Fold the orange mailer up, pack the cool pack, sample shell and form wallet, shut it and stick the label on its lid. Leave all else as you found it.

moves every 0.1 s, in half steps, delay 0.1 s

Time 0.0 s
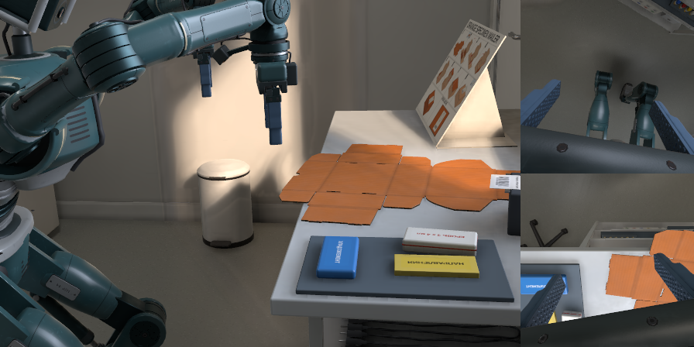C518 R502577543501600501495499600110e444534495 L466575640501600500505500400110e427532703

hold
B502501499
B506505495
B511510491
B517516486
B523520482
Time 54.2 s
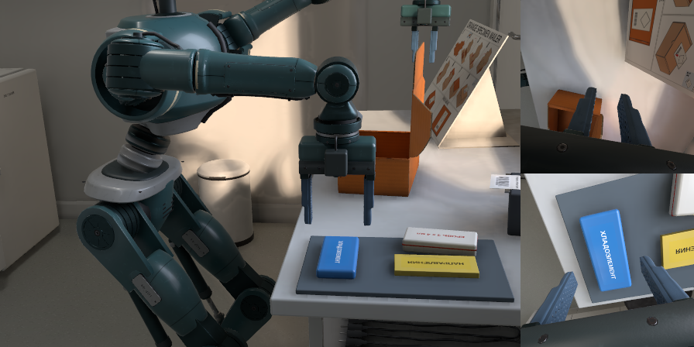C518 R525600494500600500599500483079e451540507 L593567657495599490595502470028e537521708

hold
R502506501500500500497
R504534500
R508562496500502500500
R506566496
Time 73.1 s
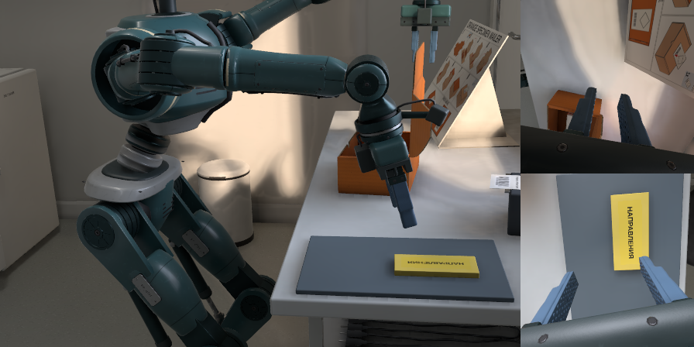C518 R552599492527596499495500400077e465540512 L593567657495599491595502469028e537521708

R532506467499514497500
R514502490
hold
hold
hold
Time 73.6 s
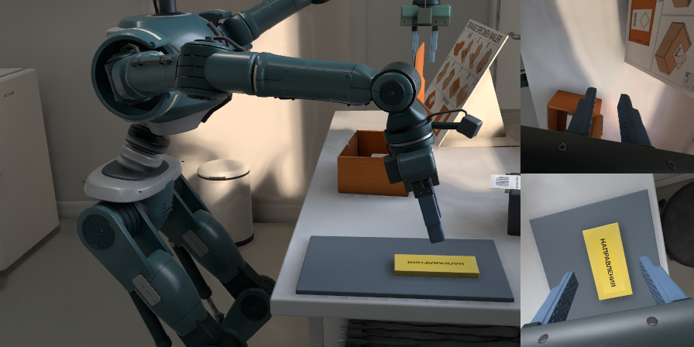C518 R560600484528596495482500402077e476544517 L593567657495599491595502469028e537521708

hold
R501534498500500500497
R499566497
R499570497
R499550497
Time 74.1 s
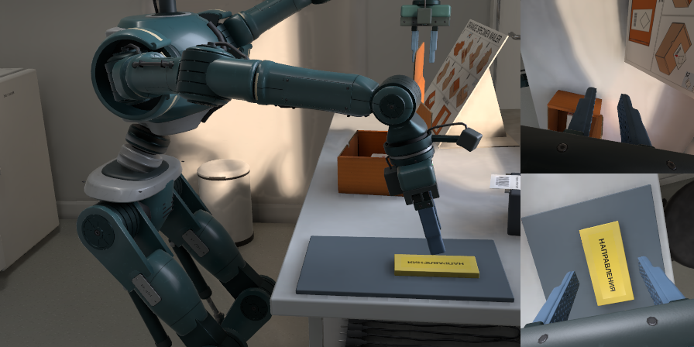C518 R560607483528596495482500402074e476547517 L593567657495599491595502469028e537521708

R500532500
R502522501500500500497
R502512501
R500504500500500500497
hold
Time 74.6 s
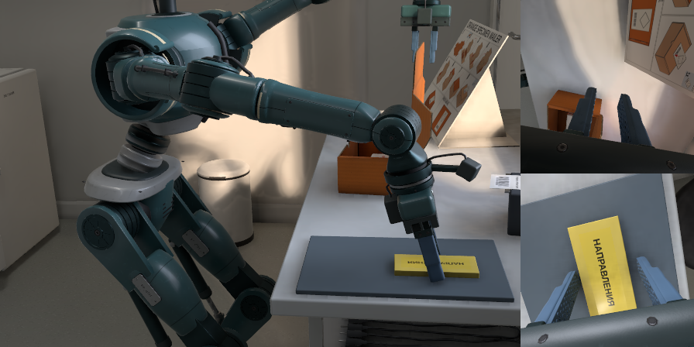C518 R560615483528596495482500402071e477551517 L593567657495599491595502469028e537521708

R499502502500500500497
hold
R500502500500500500497
hold
R500502500500500500497
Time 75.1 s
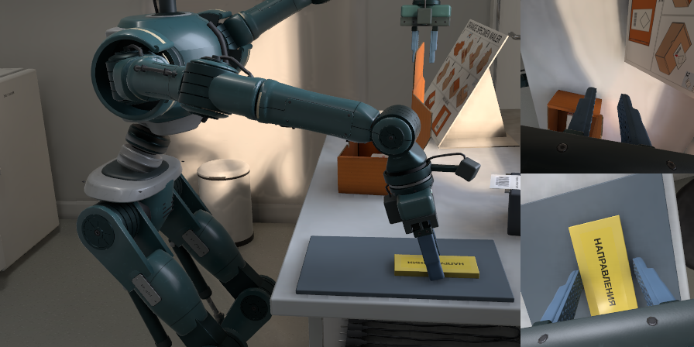C518 R560615483528596495482500402062e477551517 L593567657495599491595502469028e537521708

hold
R500502500500500500497
hold
R500502500501500503497
hold
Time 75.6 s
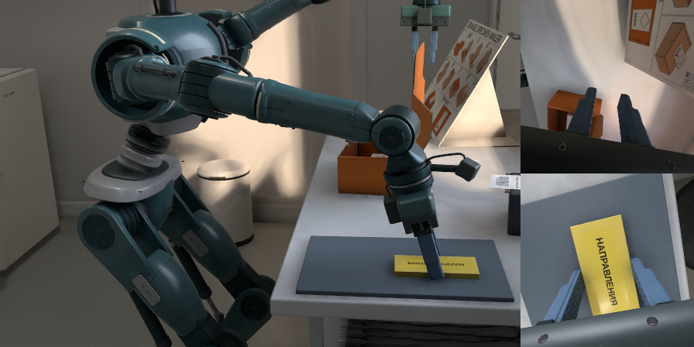C518 R560615483528596495482500402058e477551517 L593567657495599491595502469028e537521708

R500502500500500500500
hold
hold
R500456500
R499416502500498500500e494454500
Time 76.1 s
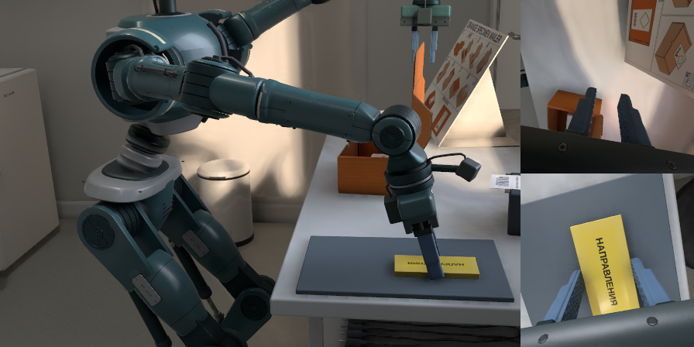C518 R560615483528596495482500402058e477551517 L593567657495599491595502469028e537521708

R497412520500486500500
R490440543500466500500
R482460581500438500500
R472466614500414500500
R466472637502402501500
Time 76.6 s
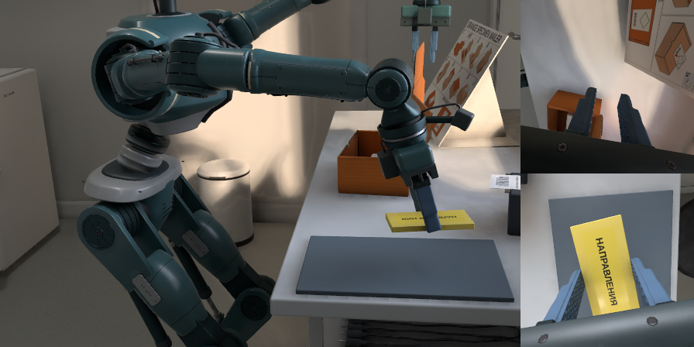C518 R558599492528596501506500400058e471541514 L594567657495599491595502469028e537521708

R464478642502402501500
R461484639502410501500
R457486633502420501500e486490497
R451488636502426501500e494490500
R456490635502434501500e505490504
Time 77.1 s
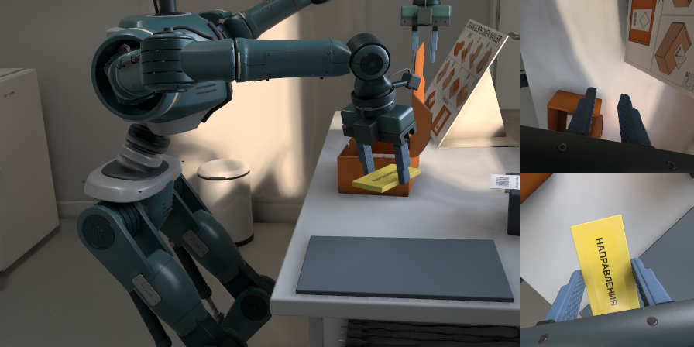C518 R548593528518596521578499437058e463539511 L593567657495599491595502469028e537521708

R479494631502452501500e527488514
R506498626502474501500e550484527
R530500626502488501500e568482540
R545502626
R552504624
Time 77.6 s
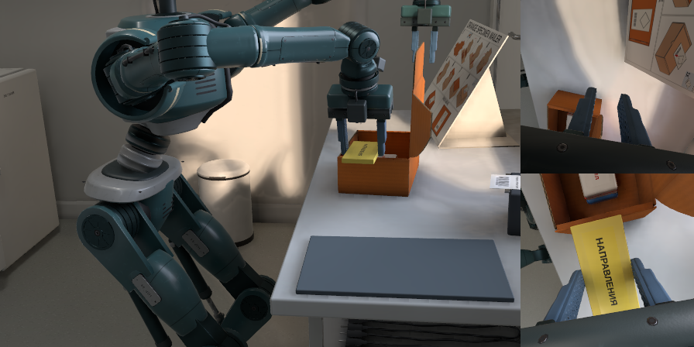C518 R545592562509596526595499470058e472535517 L593567657495599491595502469028e537521708

R552508624
R550518628
R545528619e571502578
R527522576
R509508527
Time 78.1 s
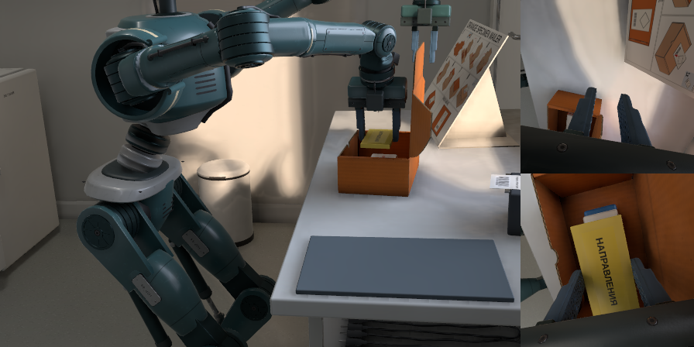C518 R558595595508596526596500470058e494534536 L593567657495599491595502469028e537521708

hold
hold
R501500498
hold
R501516498
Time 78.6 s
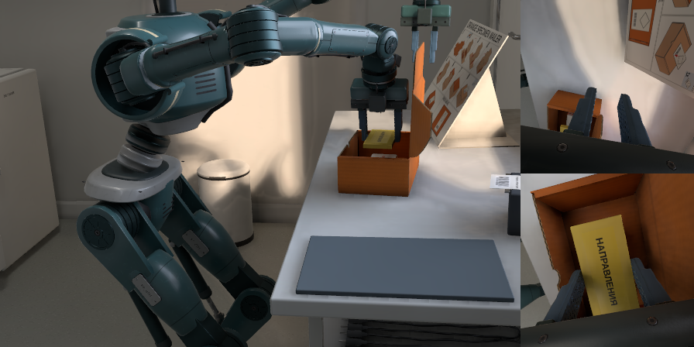C518 R559597599509596527595500470058e495534538 L593567657495599491595502469028e537521708

R500546500
R500560500
R500550500
R500530500
hold
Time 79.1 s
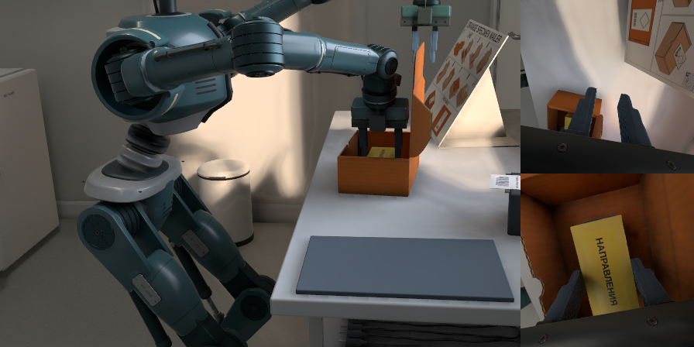C518 R559607599508596527595500470058e497539538 L594567657495599491595502469028e537521708

hold
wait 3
R500504500500500500513
hold
hold
hold
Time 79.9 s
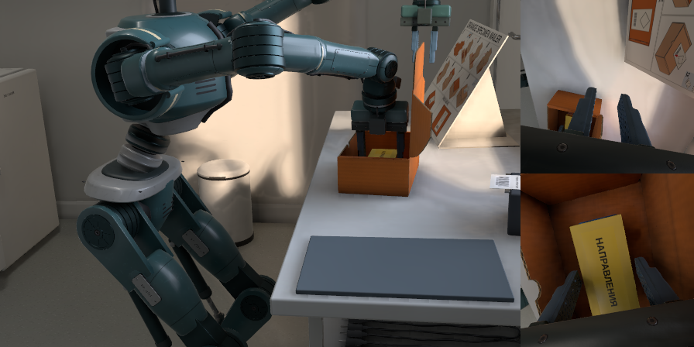C518 R559608599509596527595500470071e497540538 L593567657495599491595502469028e537521708

R497478497497500501496
R497440490495500502500
R492408469488500504488
R481396435477500511500
R476392410476500512487e467436492 L499500497
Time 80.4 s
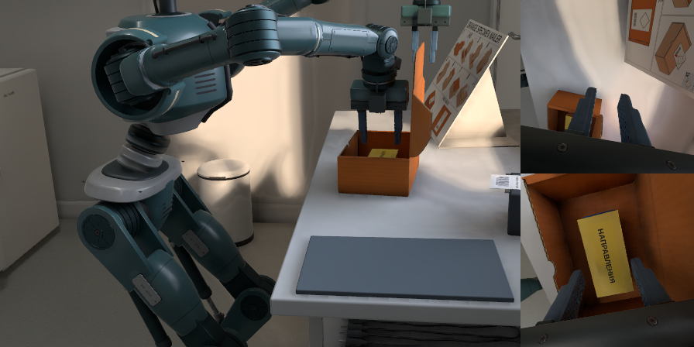C518 R558594594506598520595500470055e495534538 L593567657495599491595502469028e537521708

R475392401486500508500e455446477 L498500495
R480398401494500504490 L496500482
R487408403 L492500463
R507432417499482502493 L488500440
R536464437502452501500 L484500423500498500500
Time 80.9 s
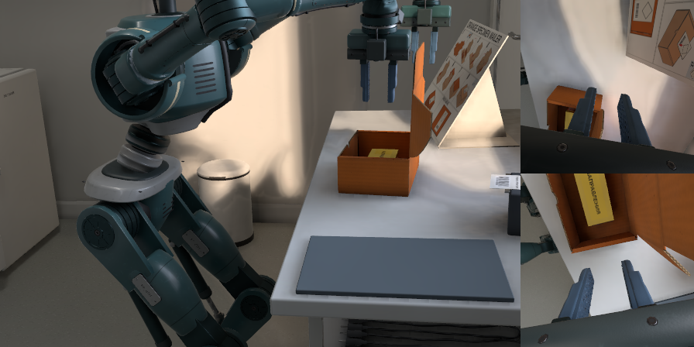C518 R553568569501599511596502471032e484522532 L592567652495599491595502469028e538521706

R561490457502432501500 L481502414
R573506476500432500500 L483502415
R573510489500438500500 L483500419
R559512496501452498500 L485500437499500502500
R540510500501468498500 L489500460
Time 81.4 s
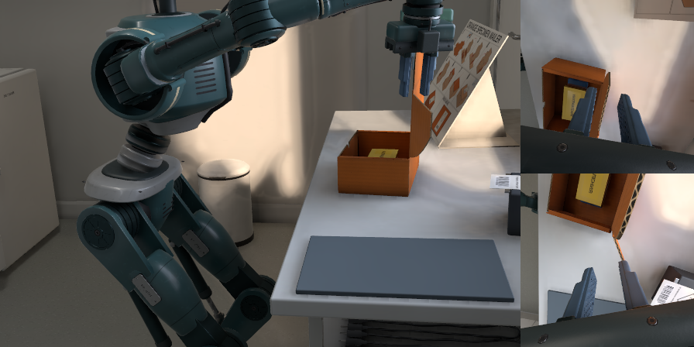C518 R569566560495599511597502525029e497527544 L588567630495599491595502470028e539521691

R523506502498484499500 L494500481500500500500
R510502502498494499500 L498500493
hold
hold
R498534506500502500497 L500534500e502504505
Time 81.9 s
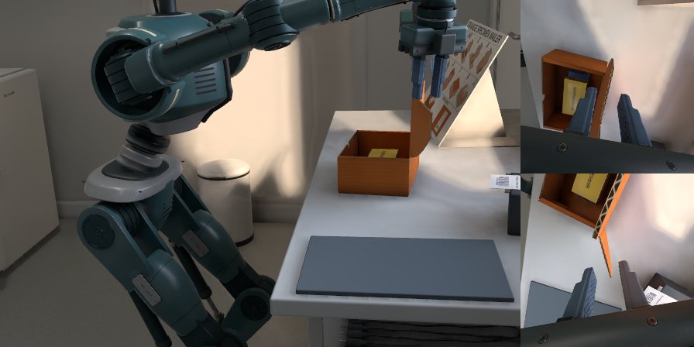C518 R573567561494599510593502536029e503530554 L587567626495599491595502470028e539521687

R495566509 L501566498500502500497
R495568507 L499570497
R499546504501500498487 L499548497500502500487
R499522504 L498522499
hold
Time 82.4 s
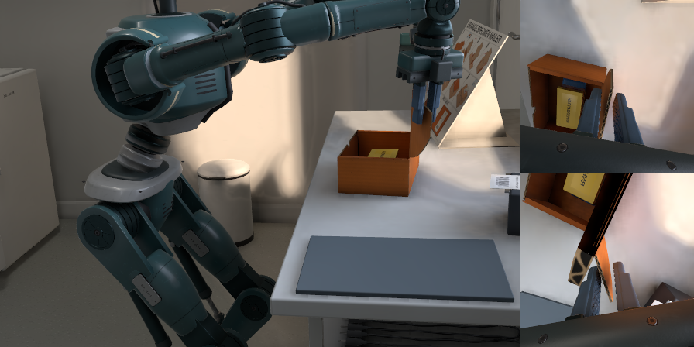C518 R572580562495599511594501535014e501534547 L586580626494599491595502469013e541525688

hold
R500500500500500500487 L502500501500500500488
hold
L500500500
R500500500
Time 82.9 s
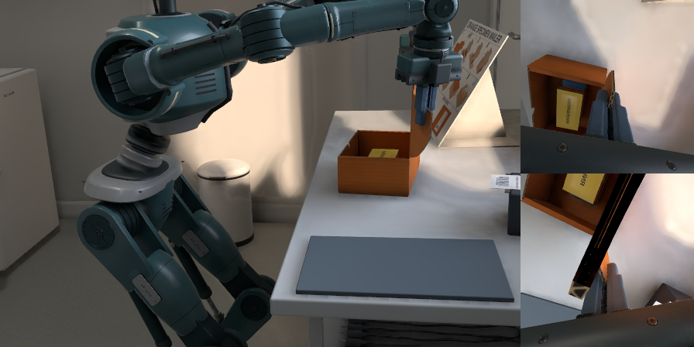C518 R572580562495599511594501535003e501534546 L586580626494599491595502469003e541525688

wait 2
R492500499498528499500 L496500500500480500500
R484500498498556499500e476482467 L489500502501460498500
R479500499498570499500 L484500503502452501500
R480500503499572502500 L483500500502450501500
R481500506499572502500 L484500498502450501500
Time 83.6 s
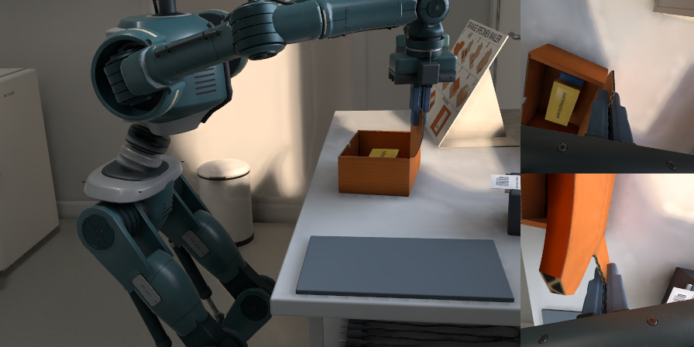C518 R569580562499599511600501503002e496531541 L585580626498599490600502491002e540523691

R480500507498572499500 L484500496502450501500
R480500507498570499500 L485500494502450501500
R481500510499570497500 L483500494502450501500e488476498
R482502513499572497500 L483500494501450498500e486472497
R484502515497572497500 L483502494501450498500e486474497
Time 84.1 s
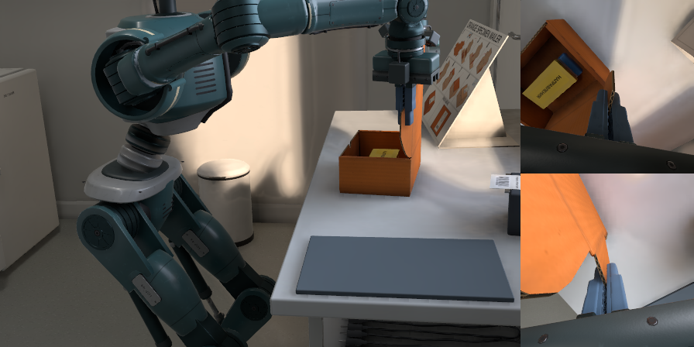C518 R564580563505599509582501442002e490527534 L581580626503600491593501536002e538518693

R485502518498572495500 L484502492501450498500
R487502518498572493500e482470502 L484502492499448497500e490486498
R488504521499572491500e485468507 L482502491497448497500e493492502
R490504522502574490500 L482502491495446496500e492488499
R492504522502580488500 L481504489493440495500e488480493
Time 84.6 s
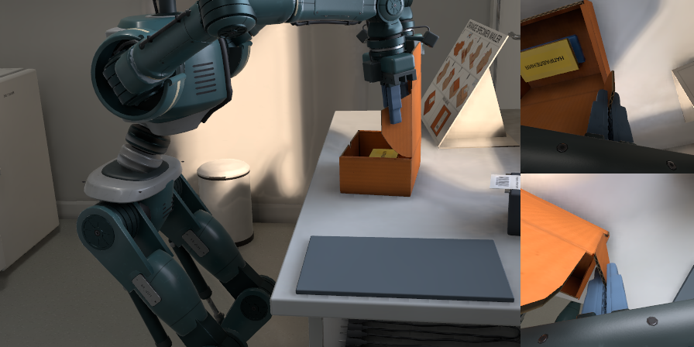C518 R559580568513599502530498404002e485520534 L576580623511599492568498574002e534512693

R493506523504586484500 L482506487492434493500e491486495
R493508523503580480500 L481506489489440489500e490484498
R491508518500566477500 L481508495488450487500e489486502
R485512511497540473500 L480512501488468481500e491488514
R482516504490518469500 L479516509488486474500e493492525
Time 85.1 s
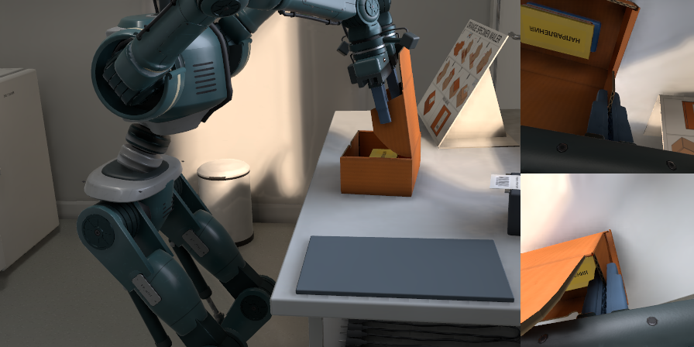C518 R557582575525596492464502407002e482512538 L571582620527596492524501597002e531507692

R476520502486506463500e474486488 L476522512489494466500e496496528
R472524500485504456500e481506476 L473526515487496461500e501504526
R475526499483500455500e494516476 L475528514488498459500e512516519
R480526497482498457500e507528481 L481530516489502460500e516520504
R485526494481496459500e517538483 L485530516493504461500e515518489
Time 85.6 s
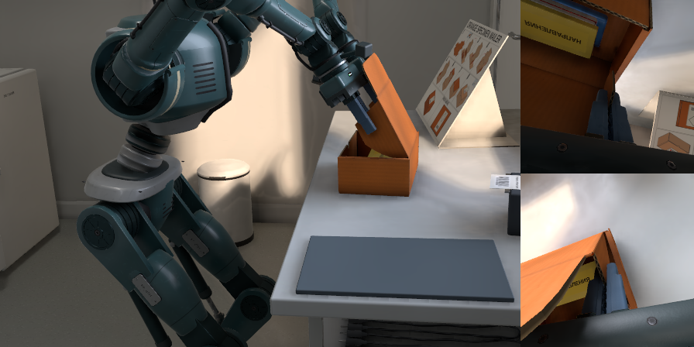C518 R550587578555581482461506408002e477510535 L564587621557581483520506598002e530507697

R486524493482496461500 L488528515494506464500e513520477
R492518493485498471500 L492522510495504473500
R496512494491500479500 L496516509496502483500
L500508506498500493500
R500500494
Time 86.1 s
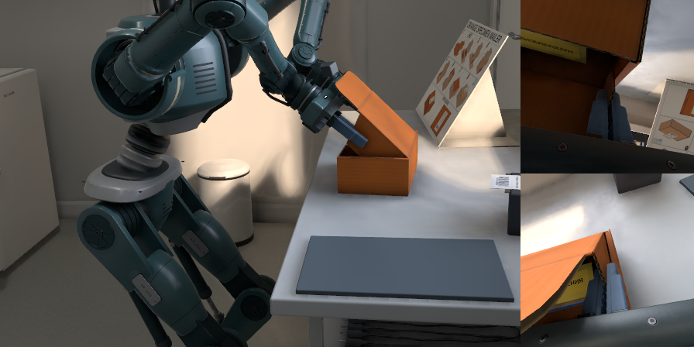C518 R547593578576560477468504405002e482517533 L561593623577560476528503596002e533511691

hold
hold
R505500491499502497510
R504498491500502500511e495514485
R482482502504500508500e479498482
R457464512506500519500e461474483
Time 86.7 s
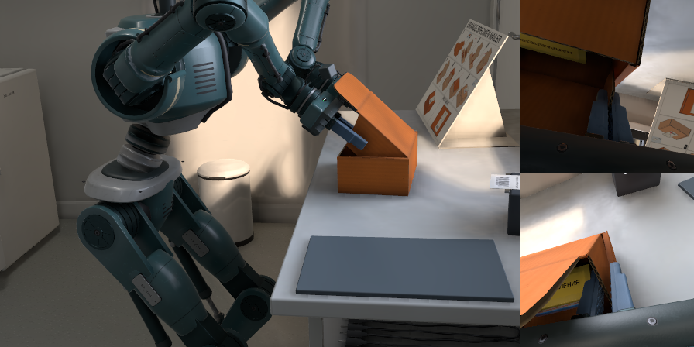C518 R547593577577560476467504406013e482518532 L561593623577559476527503596002e534511691

R443452515512500537500e447480471
R438452513518502554506e448510455
R444464485535500549500e422538428
R456482453556498532500e381570402
R470494444572502518500e367592405 L500502500500498500500
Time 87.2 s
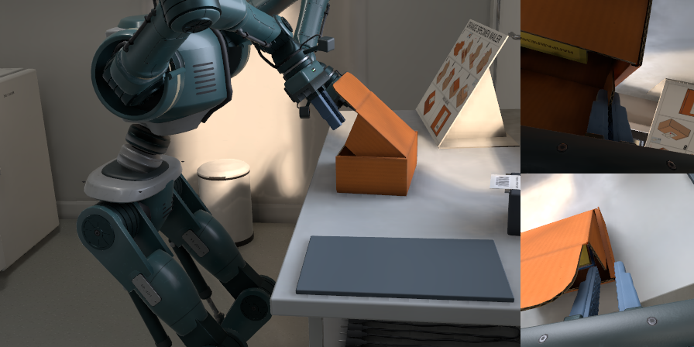C518 R533583579553584487465507406019e468519522 L561593624577559476527504596002e534511692

R481496465581504518500e392590436
R490492492584502521505
R495488502586502522500
R497484507588504522500
R502480511588504522500
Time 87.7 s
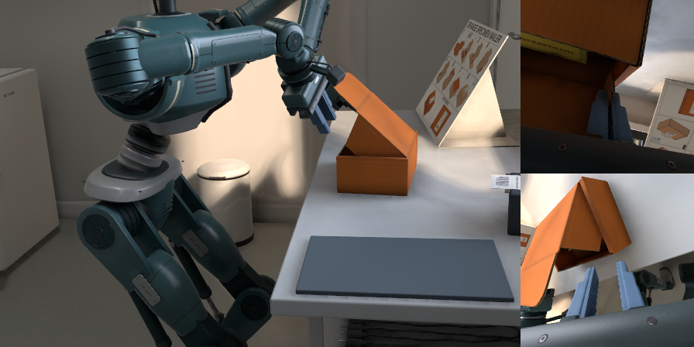C518 R529580571538579548458561433024e443540506 L561593624577559476527504596002e534511692

R510474514590502523500
R517466517600502525500
R524464515599504522500
R527468514581504518500
R524476526555502512500
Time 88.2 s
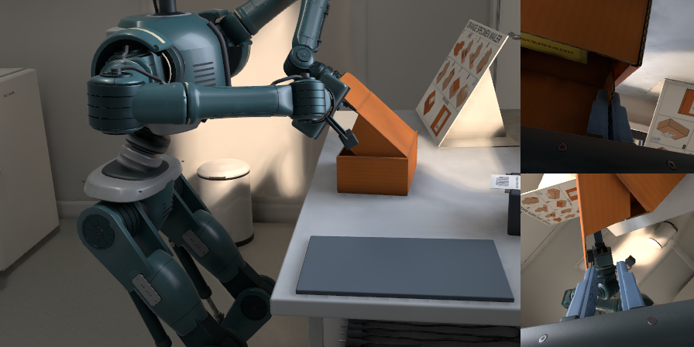C518 R532573574529522593441581499024e443553505 L561593624577559476527504596002e534511692

R521488542528500506500
R516496553e530502505
R515498552e530494505
R511498538500500500488
hold
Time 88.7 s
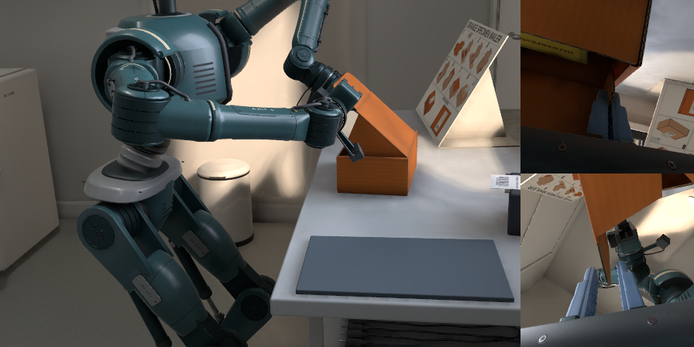C518 R537570584529500596436575520024e452557506 L561593624577559476527503596002e534512692

R500500504
hold
R500502500500502500488
hold
hold
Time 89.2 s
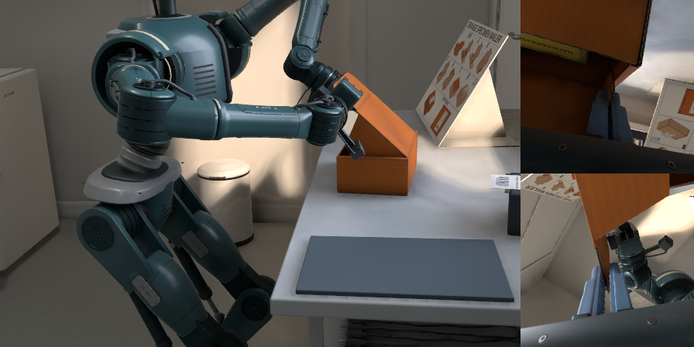C518 R538570587529499596437575520004e453557506 L561593624577559476527503596002e533512692

hold
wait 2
L504500501499498502510
R500502500499498502500 L501496503501498503511
L480480507502498511500
L455462513507498522500
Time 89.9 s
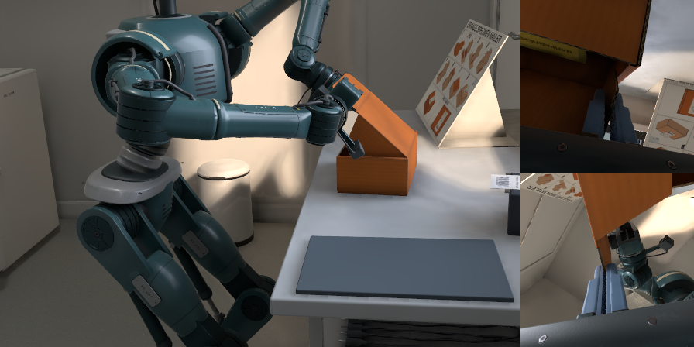C518 R538570587530499596437575520002e453557506 L561593624577559477526504596013e533512692

L437450519512498541500e476478564
L438448528518504556509e490508588
L471460560517520545500e492532623
R500502500498500499500 L510476587517536523514
R497504501497500490500 L537478572518552515500
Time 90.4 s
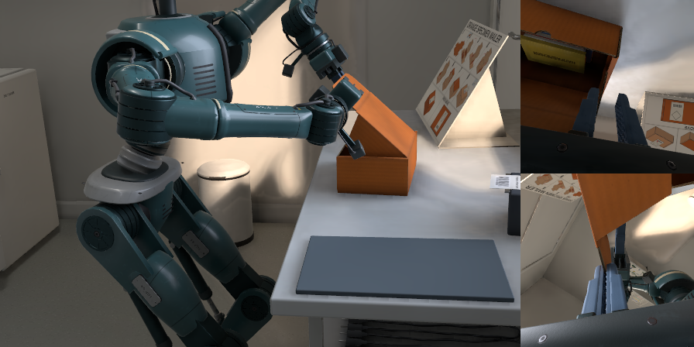C518 R538570586529500596436575520002e453557507 L550581632553583483529501596022e529510712

R496506505494500481500 L549472535520562514519
R494510504490500469500 L556468510522570515500
R494514504486498456500 L557470502524574515500e529546496
R492520504484498447500 L550474497526574516510e541546475
R494522504482500440500 L526486486526572516500
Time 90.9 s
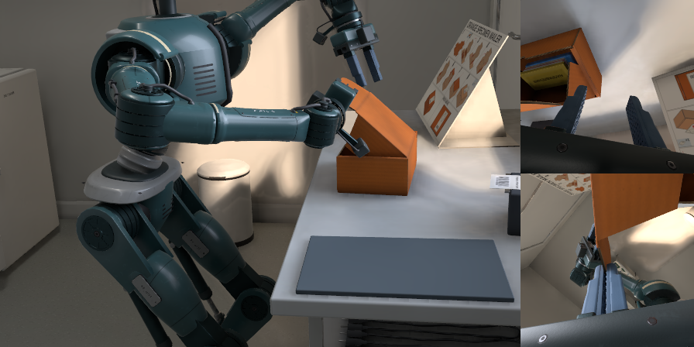C518 R537572587529500596454588514002e452559506 L562574642529593477576493565050e529521728

R492524504481500437500 L498494461522568515509
R495526502481500435500 L471500417522566515500
R497526501481500435500 L458502379523564513508
R501524498481500435500 L447504350521562512500
R501522498483500438500 L447504346517556511508e504498318
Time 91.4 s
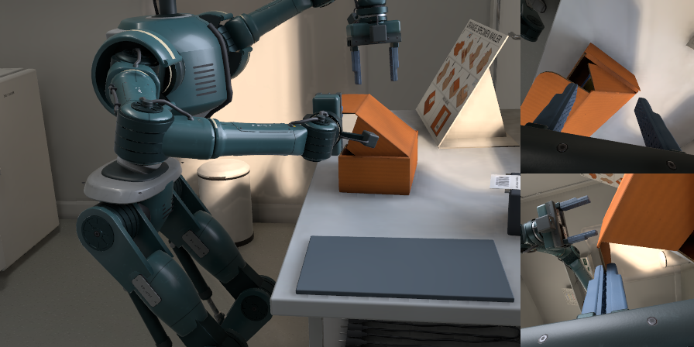C518 R535579588528500596507600498002e451566507 L560573626503599490600498508076e539523704

R505520498483500438500 L452504360514546509500e485504334
R508520496481500435500e505516504 L463502392511532506500
R512520496481500435500 L481502442503516503500
R514520497483500438500 L494502476500506500500
R514516497485502449500 L501504496
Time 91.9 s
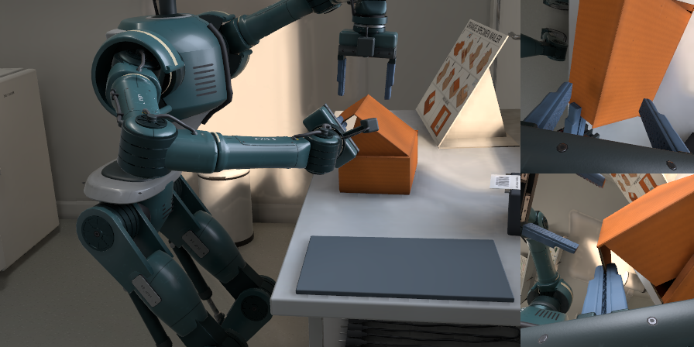C518 R537584587528500596560578482002e452571508 L549573595493600502596507472084e536524667

R510512497489502462500 L503516499500500500492
R505506498495500479500 L504544501
L504564500500500500495
L503560499
L503540499499500497500
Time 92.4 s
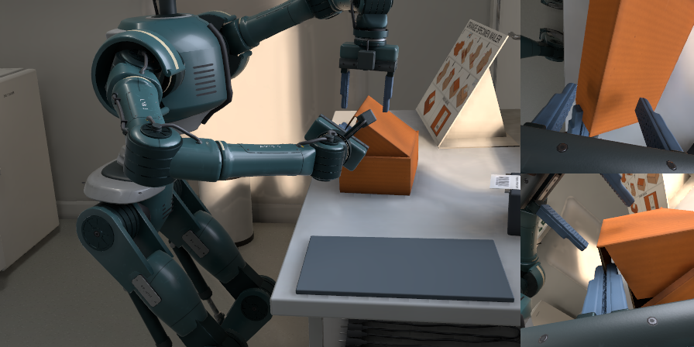C518 R539587587528500596579557477002e453574509 L550581595493600502596507471074e538528667

L502520501
hold
hold
R499500497500500500510
R496500492500500500508
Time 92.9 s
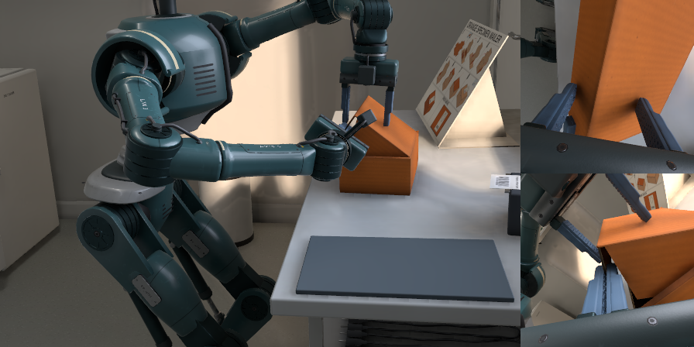C518 R539587587528500596579557477002e453574509 L550587595494600502596506471074e539530668

R490500469
R487500444
R492502429496498494500
R508502428485492488500
R551504432464480471500e566480512
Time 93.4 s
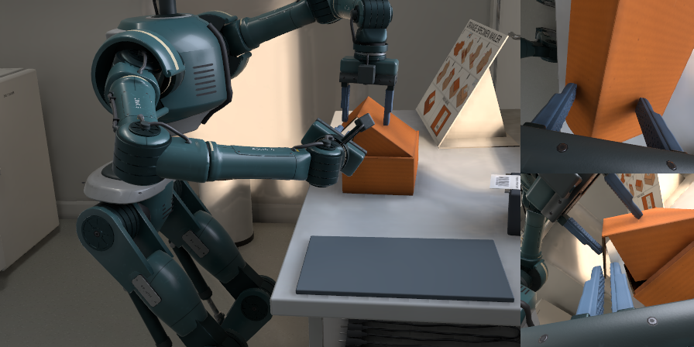C518 R537587577528501596580556476010e449573508 L550587595494600502596506471074e539530668

R593506439446470456490e620472532
R616510458439466452500
R619514478444470456500
R614520510454476464500 L501502498500500500500
R603526543465482474500
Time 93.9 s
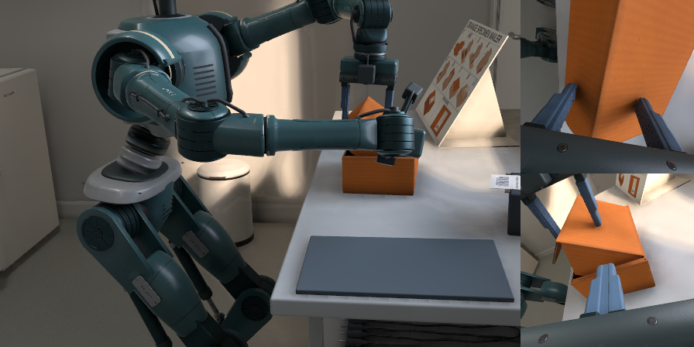C518 R559589563512535593597515482000e477567518 L550587595494600502596506471074e539530668

R581540564478490483500
R558552573490496492500
R533558561
R515554544
R498548529
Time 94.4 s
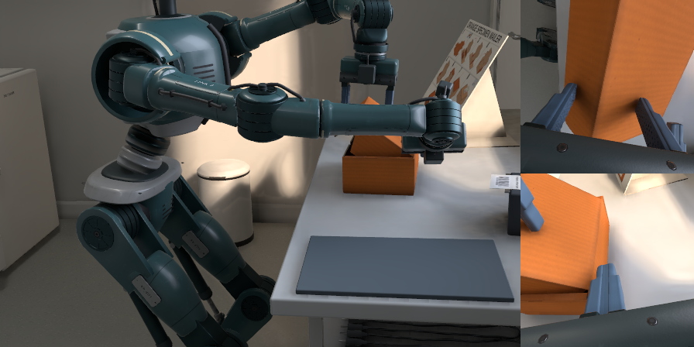C518 R577599577509549587599500490000e497567538 L550587595494600502596507471074e539531667

R485540524
R484526515
hold
L502502501
R497504503
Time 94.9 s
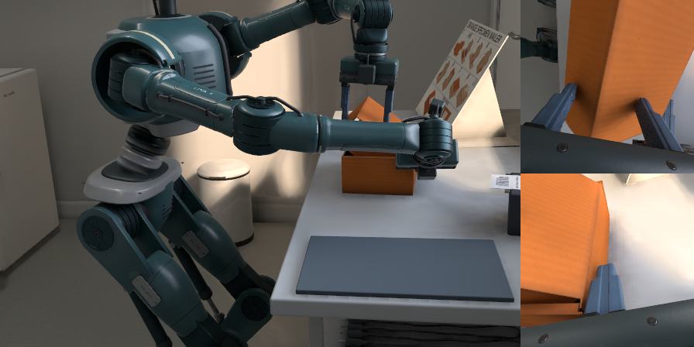C518 R576608582510549586599499489000e495571536 L550587595494600502596507471074e539531667

hold
L503502499500500500493
L507504498498498495500
L513508499496496488487
L517510500495496485500
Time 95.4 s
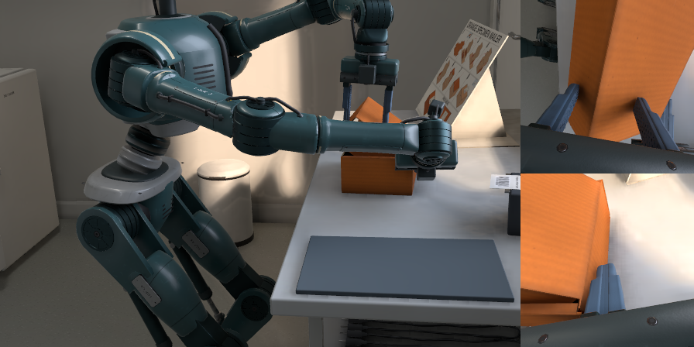C518 R575608582510549586599500489000e495572536 L550587595494600502596506472068e539531667

R499500502 L515512501497498486491
L515512501496498483500
L511512500496498482500
L506516500496498477500
L501520503493500474500
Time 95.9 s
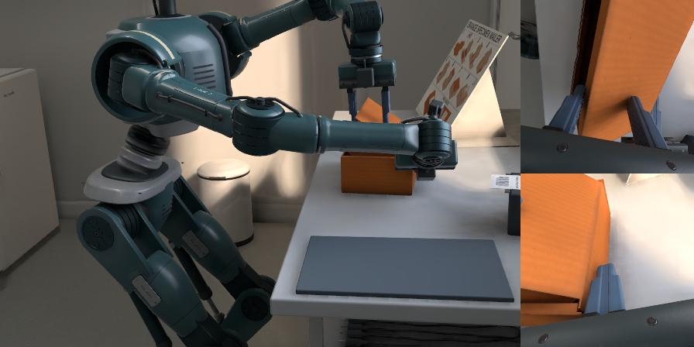C518 R575608582510549586599499489000e495572536 L553589594508600497596492474052e539529670

L496526505493500472500
L494528504493500472503
L494526504494498476500
L494522504496498482508e493484497
L492514504501500498500
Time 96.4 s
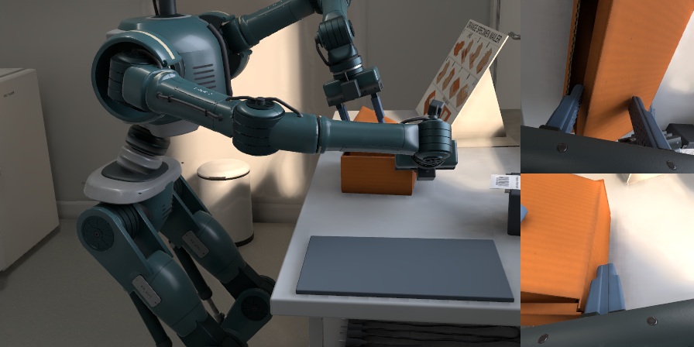C518 R575608583510549586599499489000e495572536 L552594595531595491591468475056e538525673

L490506503504500517506
L488504504509500533500
L488502504511500540512
L482506504509500538500
L479510505508500531510
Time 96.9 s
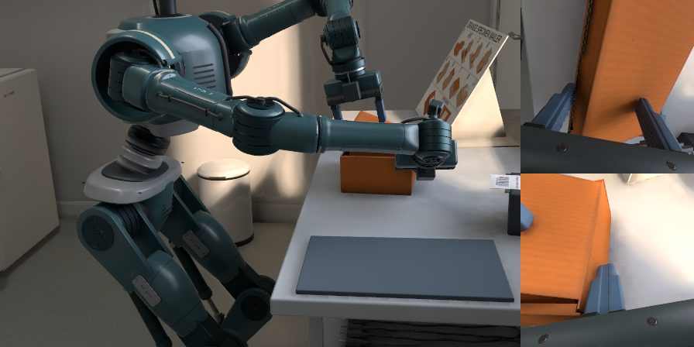C518 R575608583510549586599500489000e495572536 L549595596517598496595483474079e539527672

L479518505507500522500
L484522503503500514500
L489524502
L493526502
L493522502
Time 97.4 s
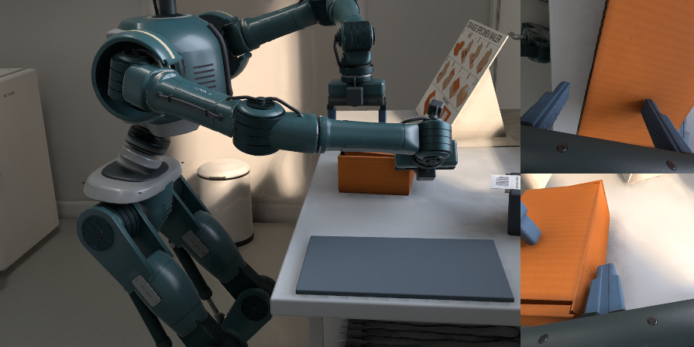C518 R575608583510549586599500489000e495572536 L546598596501600499597499474089e541532671

hold
hold
R502450471 L495482502502502505500
R502404443 L495458502502502505484
R496408432505506504500 L500448500
